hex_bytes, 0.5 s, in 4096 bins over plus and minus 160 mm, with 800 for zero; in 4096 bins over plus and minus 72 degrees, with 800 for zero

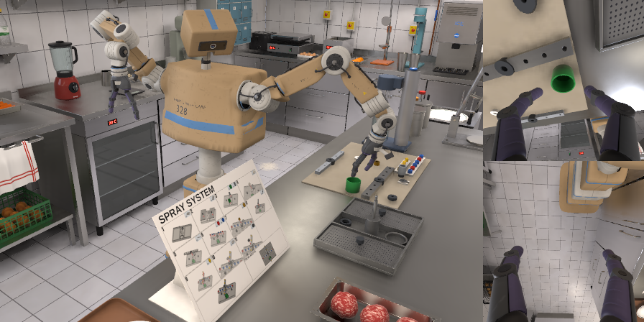R -452 485 1568, 0 100 0, 83 0 -56, 126, tips 0 -74 146, 0 74 147. L 463 670 1455, -19 96 22, -76 0 -65, 68, tips 0 42 146, 0 -42 147. Base. Camera 774, 0 40 92, 100 -1 0

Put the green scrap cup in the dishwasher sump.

8008008008008008000008008008008008008007687F2A2780080080076A800800800800800800800800800
